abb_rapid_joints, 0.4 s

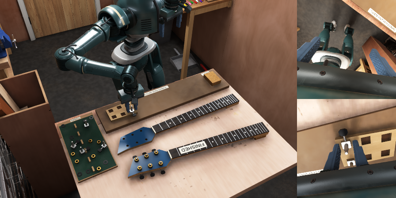R joints 76 83 -78 114 -93 89 -131, 374 -402 1015, 0 0 -100, -32 -95 0, 28. L joints 117 5 -75 100 -60 101 -79, 284 -52 1245, 0 0 -100, 0 -100 0, 110. Torso joints 465. Base. Camera 1083 -1002 2036, -49 49 -72, 71 71 0
T_ROB_R: MoveAbsJ [75.7,83.3,-77.8,113.8,-92.5,89.0,-130.9], vmax, fine, tool0;
T_ROB_R: g_MoveTo 28.0;
T_ROB_L: MoveAbsJ [116.9,5.3,-74.8,100.0,-60.0,101.0,-78.6], vmax, fine, tool0;
T_ROB_L: g_MoveTo 110.0;
Set_torso [465.0];
Set_base [0.0,0.0,0.0];

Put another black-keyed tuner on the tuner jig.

T_ROB_R: MoveAbsJ [78.8,84.0,-74.2,110.9,-89.9,94.8,-130.8], vmax, fine, tool0;
T_ROB_R: g_MoveTo 26.2;
T_ROB_L: MoveAbsJ [116.9,5.3,-74.8,99.9,-60.0,101.0,-78.6], vmax, fine, tool0;
Set_base [-0.1,0.1,0.0];
